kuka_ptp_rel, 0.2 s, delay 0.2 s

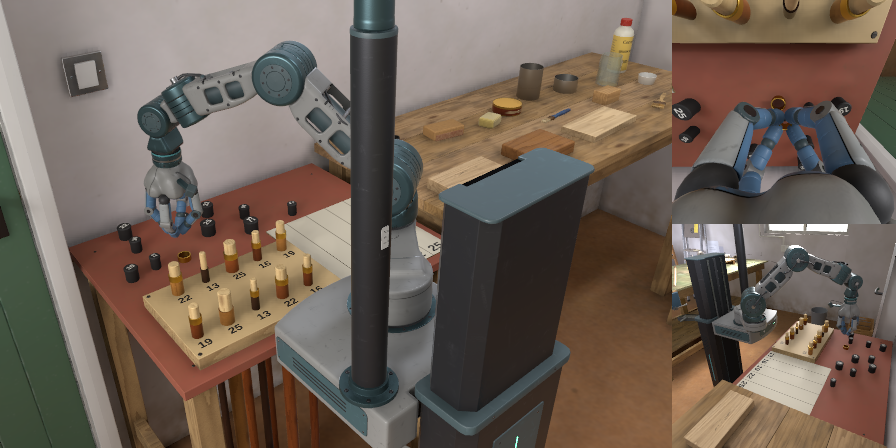R joints 40 -74 39 80 2 59 -12, 583 147 98, 4 0 -100, 72 69 3, 11, tips 0 -12 156, 14 0 156, 0 18 157, -16 0 157. Torso joints 574. Base. Camera -580 645 827, 66 -54 -51, -64 -77 -2

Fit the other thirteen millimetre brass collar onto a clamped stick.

PTP_REL {A1 2.28, A2 -6.05, A3 -5.61, A4 6.87, A5 -0.22, A6 -1.11, A7 3.96}
GRIP(0.0)
